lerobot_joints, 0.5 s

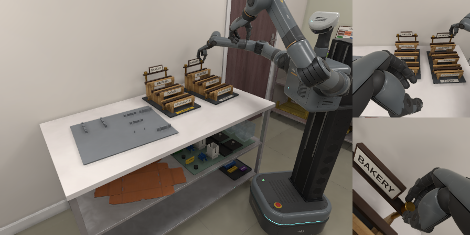R joints 26 95 -21 65 77 -61 29, 511 -769 219, 2 -3 -100, 71 -70 3, 15, tips 16 34 122, 25 66 124, 6 64 123, -13 41 62. L joints 100 55 -37 91 119 -90 47, 466 -4 522, -40 -34 -85, -76 64 10, 29, tips 17 -24 123, 26 -70 125, 6 -70 124, -15 -70 121. Torso joints 576. Base. Camera 886 1124 728, -7 -87 -48, -100 9 -3
{"right_j1.pos": 25.7, "right_j2.pos": 95.4, "right_j3.pos": -21.5, "right_j4.pos": 64.8, "right_j5.pos": 76.7, "right_j6.pos": -60.8, "right_j7.pos": 28.6, "right_grip.pos": 15, "right_thumb_x.pos": 16.4, "right_thumb_y.pos": 33.5, "right_thumb_z.pos": 122.3, "right_index_x.pos": 25.2, "right_index_y.pos": 65.6, "right_index_z.pos": 123.8, "right_middle_x.pos": 5.6, "right_middle_y.pos": 64.0, "right_middle_z.pos": 123.1, "right_ring_x.pos": -13.2, "right_ring_y.pos": 40.7, "right_ring_z.pos": 62.3, "left_j1.pos": 100.4, "left_j2.pos": 55.5, "left_j3.pos": -37.0, "left_j4.pos": 91.3, "left_j5.pos": 119.5, "left_j6.pos": -89.7, "left_j7.pos": 47.0, "left_grip.pos": 31, "left_thumb_x.pos": 16.8, "left_thumb_y.pos": -23.8, "left_thumb_z.pos": 123.3, "left_index_x.pos": 25.6, "left_index_y.pos": -69.7, "left_index_z.pos": 124.8, "left_middle_x.pos": 5.6, "left_middle_y.pos": -69.7, "left_middle_z.pos": 124.3, "left_ring_x.pos": -14.7, "left_ring_y.pos": -70.3, "left_ring_z.pos": 120.9, "t1.pos": 575.8, "forward.pos": 0.0, "left.pos": 0.0, "turn_left.pos": 0.0}

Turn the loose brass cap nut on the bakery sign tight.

{"right_j1.pos": 53.6, "right_j2.pos": 77.3, "right_j3.pos": -37.5, "right_j4.pos": 48.0, "right_j5.pos": 41.8, "right_j6.pos": -90.9, "right_j7.pos": 78.2, "right_grip.pos": 0, "right_thumb_x.pos": 18.1, "right_thumb_y.pos": 46.0, "right_thumb_z.pos": 118.5, "right_index_x.pos": 24.2, "right_index_y.pos": 58.4, "right_index_z.pos": 122.0, "right_middle_x.pos": 5.6, "right_middle_y.pos": 57.7, "right_middle_z.pos": 121.2, "right_ring_x.pos": -13.3, "right_ring_y.pos": 40.7, "right_ring_z.pos": 58.2, "left_j1.pos": 100.4, "left_j2.pos": 55.4, "left_j3.pos": -37.1, "left_j4.pos": 91.3, "left_j5.pos": 119.4, "left_j6.pos": -89.6, "left_j7.pos": 47.1, "left_grip.pos": 30, "left_thumb_x.pos": 16.8, "left_thumb_y.pos": -23.6, "left_thumb_z.pos": 123.3, "left_index_x.pos": 25.2, "left_index_y.pos": -69.0, "left_index_z.pos": 124.8, "left_middle_x.pos": 5.6, "left_middle_y.pos": -69.7, "left_middle_z.pos": 124.3, "left_ring_x.pos": -14.3, "left_ring_y.pos": -70.7, "left_ring_z.pos": 120.9, "t1.pos": 575.8, "forward.pos": 0.0, "left.pos": 0.0, "turn_left.pos": 0.0}
